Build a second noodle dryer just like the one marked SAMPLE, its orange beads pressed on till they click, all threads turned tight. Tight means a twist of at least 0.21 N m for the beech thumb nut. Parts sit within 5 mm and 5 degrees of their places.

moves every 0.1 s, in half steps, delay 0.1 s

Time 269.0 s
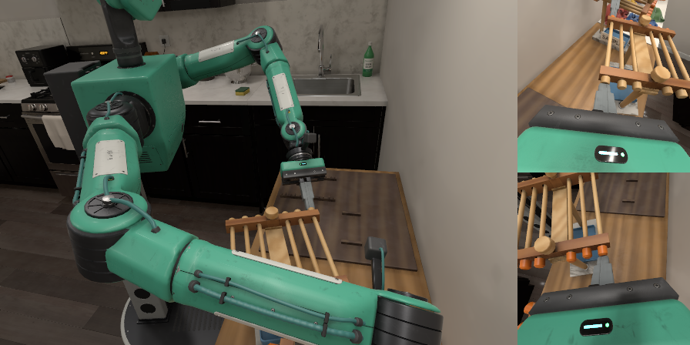C530 R528620337493572569600500509000e445566332 L525617404509555417401500490000e500540527

R501496517 L495496490
R502496510503498500523 L496496496497500500523
R500498503 L496498502
R499498501 L496498504
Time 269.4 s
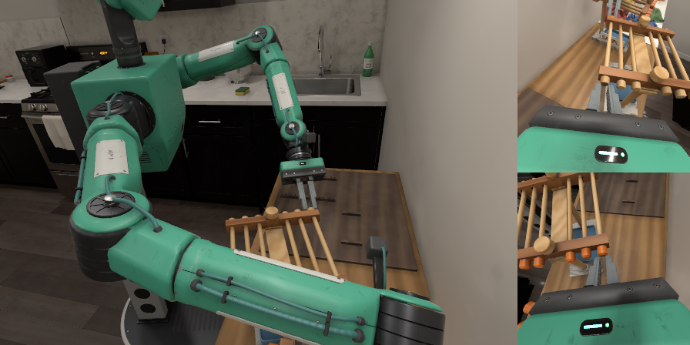C530 R528619337493571570599500510023e446567332 L524617404509554416401500490023e501540527

R498498506 L499498501
R495498517 L500498492
R494498522 L499498486
R494496522 L498498487
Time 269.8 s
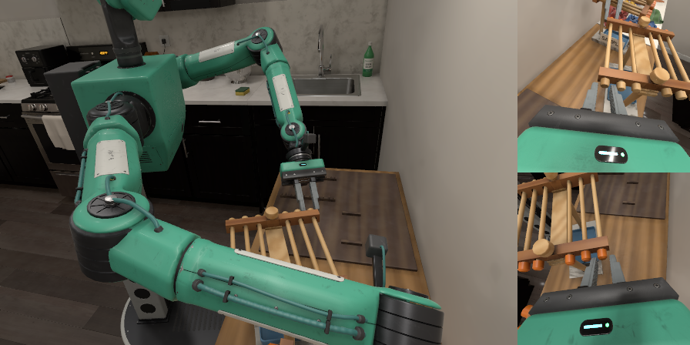C530 R528620340493571570599500510023e445567332 L525617402509554416401500490023e500541526

L498496493
hold
hold
R497498503500500500477 L497498503500500500477
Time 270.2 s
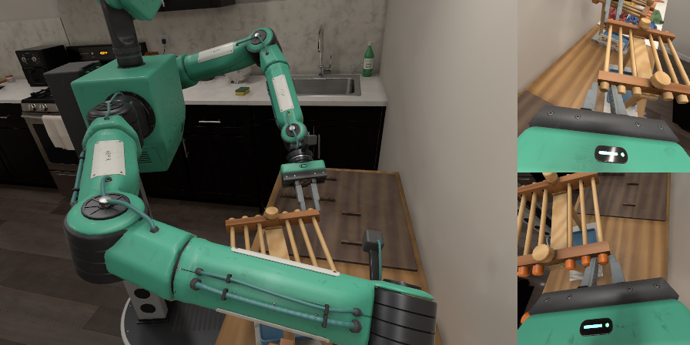C530 R528619341493571570599500510023e444567331 L525617401509554416401500490023e500541525

hold
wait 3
R497496500 L498498506
R499496499
L498498506
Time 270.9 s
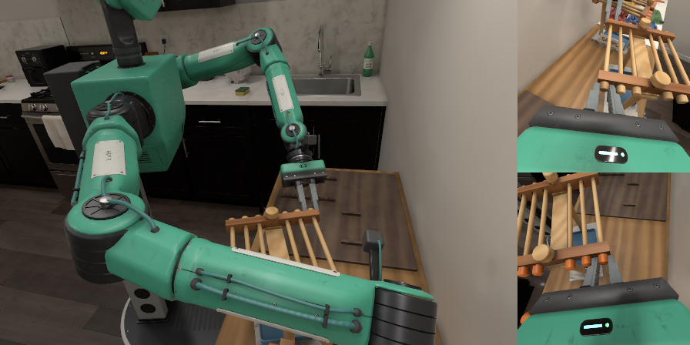C530 R528620341492571570599501510017e444567331 L525617401509554416401499489017e500541525

hold
hold
R497496497500500500510 L498498506500502500510
R497498497500500500505 L498498506500502500506
hold
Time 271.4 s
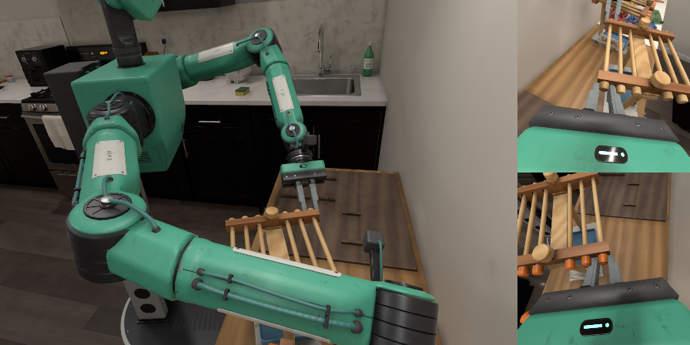C530 R528620341492571570599501510024e445567332 L525617401508554416401499490023e500541526

hold
R496490499 L496494507
R498482493 L495488517
R501468487 L495476527
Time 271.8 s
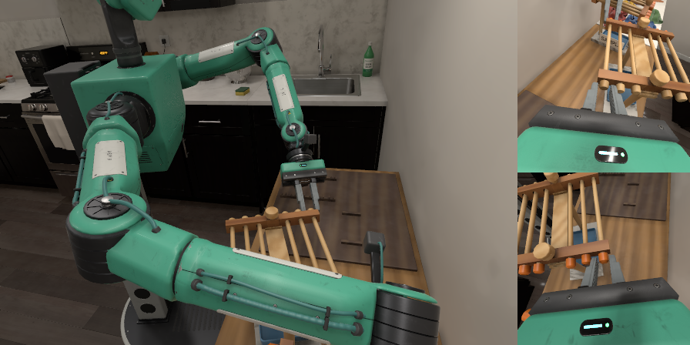C530 R528619340492571570599501510022e444567332 L525617402508554416400499490023e500541526

R499454486 L496464531
R498438487 L497448527
R498422490e512476505 L497436519e495474509
R498416496e512472505 L495436512e482448502
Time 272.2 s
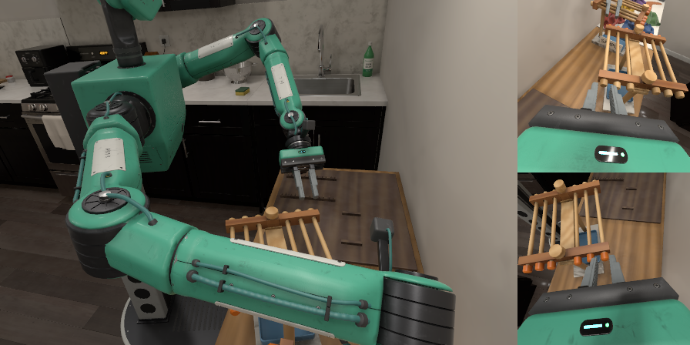C530 R528609337492571570599501510022e445565332 L524608407508554416400499490023e500534531

R499414501 L498444509
R497424503 L499456504
R496442502
R497464503 L499496501
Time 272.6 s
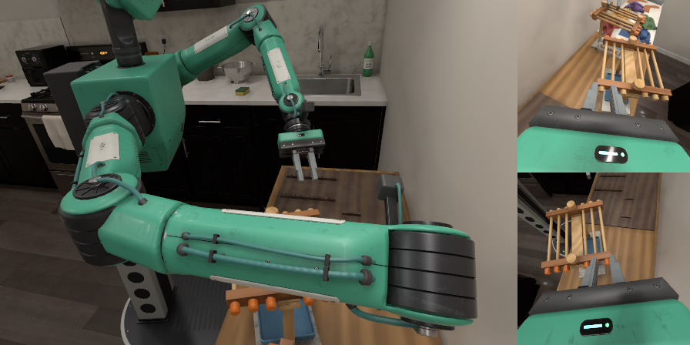C530 R528591336492571570599500510022e446559332 L524599408508554416400500490023e496524533

R499484504
hold
hold
hold
hold
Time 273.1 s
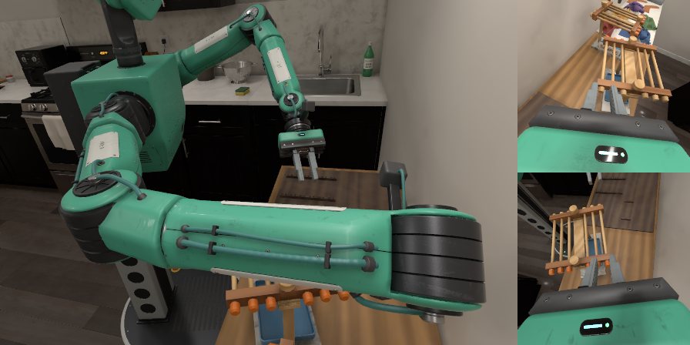C530 R528590336492571570599501510022e446559332 L524599408508554416400499490023e496524533

hold
hold
R496496504
hold
R496496502
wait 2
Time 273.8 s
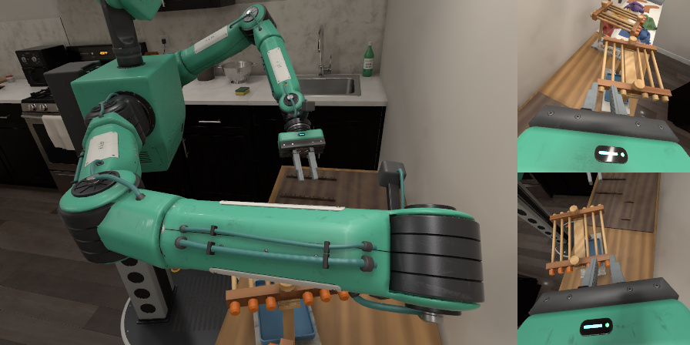C530 R528590336492571570599501510022e446559332 L524599408508554416400499490023e496524533

hold
hold
hold
hold
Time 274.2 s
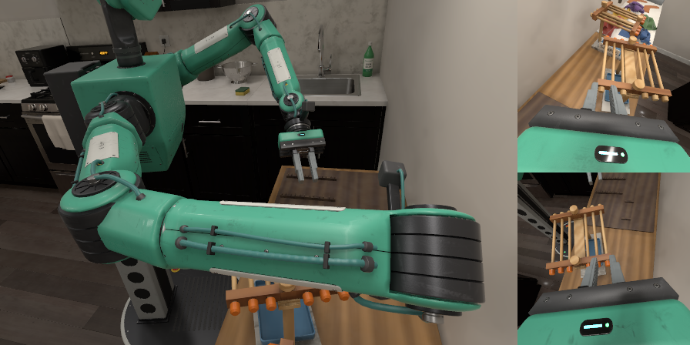C530 R528590336492571570599501511022e446559332 L524599408508554416400499490023e496524533

hold
hold
hold
hold
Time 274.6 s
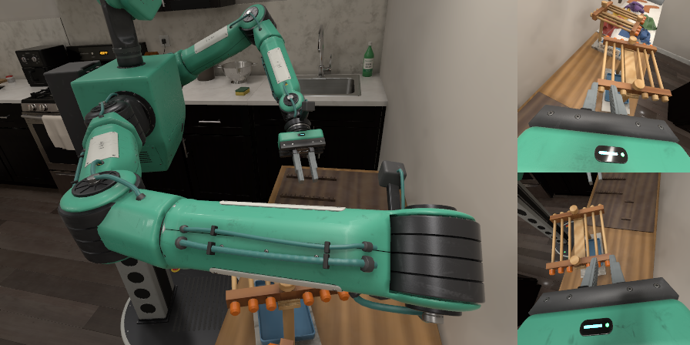C530 R528590336492571570599501511022e446559332 L524599408508554416400499490023e496524533

done
